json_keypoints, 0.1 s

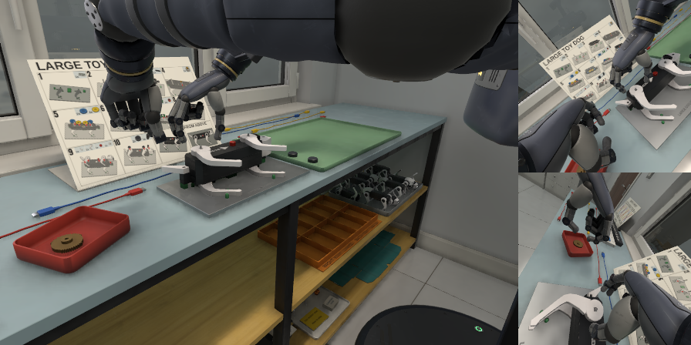R 650 69 843, 2 3 -100, 80 61 4, 58, tips 16 9 124, 24 82 126, 7 82 125, -10 40 65, -21 39 59. L 651 226 871, -11 -13 -99, -76 65 0, 12, tips 18 -28 107, 18 -66 108, 7 -43 74, -10 -40 66, -21 -39 60. Base. Camera 337 670 1024, 27 -89 -37, -96 -29 2
{"right": {"points": [646.9, 65.4, 962.6, 618.6, 45.8, 841.1, 680.9, 93.2, 844.2], "thumb": [15.6, 8.8, 124.2], "index": [23.7, 82.2, 125.5], "middle": [6.5, 82.3, 125.2], "ring": [-9.8, 39.8, 65.3], "little": [-21.1, 39.0, 59.5]}, "left": {"points": [663.6, 241.1, 989.6, 638.9, 235.9, 871.2, 663.0, 215.2, 871.3], "thumb": [17.8, -27.8, 106.8], "index": [17.7, -65.8, 108.2], "middle": [6.5, -43.3, 74.4], "ring": [-9.9, -39.8, 66.0], "little": [-21.0, -39.0, 59.5]}, "base": [0.0, 0.0, 0.000]}

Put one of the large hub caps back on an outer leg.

{"right": {"points": [647.2, 65.5, 974.2, 619.5, 46.3, 852.8, 680.4, 92.7, 855.8], "thumb": [15.5, 11.1, 124.2], "index": [23.6, 82.4, 125.5], "middle": [6.6, 82.5, 125.2], "ring": [-9.8, 39.8, 66.5], "little": [-20.8, 39.1, 59.6]}, "left": {"points": [663.6, 241.0, 989.5, 638.8, 235.9, 871.2, 662.9, 215.2, 871.3], "thumb": [17.7, -28.2, 106.8], "index": [17.2, -66.2, 108.1], "middle": [6.5, -43.4, 74.6], "ring": [-9.9, -39.9, 65.7], "little": [-21.1, -39.2, 58.7]}}
